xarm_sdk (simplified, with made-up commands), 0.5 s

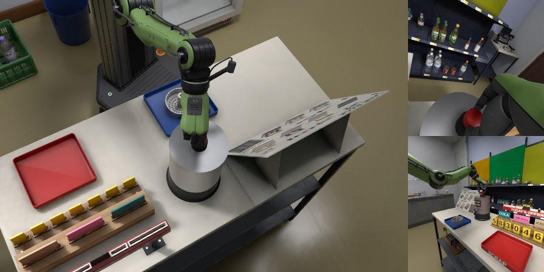R 651 -458 1114, 7 4 -100, 60 -80 1, 14, tips 15 27 124, 16 68 126, 7 44 67, -10 40 60. Base. Camera 919 -889 2058, -24 41 -88, 76 64 9
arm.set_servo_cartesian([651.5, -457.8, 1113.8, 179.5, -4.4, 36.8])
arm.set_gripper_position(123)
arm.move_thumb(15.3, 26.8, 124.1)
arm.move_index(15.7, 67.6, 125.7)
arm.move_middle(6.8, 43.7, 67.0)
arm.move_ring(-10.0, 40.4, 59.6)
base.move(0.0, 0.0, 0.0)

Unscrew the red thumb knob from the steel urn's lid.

arm.set_servo_cartesian([650.2, -455.3, 1113.2, 179.0, 33.9, 90.0])
arm.set_gripper_position(0)
arm.move_thumb(16.6, 41.9, 120.0)
arm.move_index(17.7, 48.9, 119.8)
arm.move_middle(6.8, 44.7, 62.9)
arm.move_ring(-10.0, 41.8, 56.4)
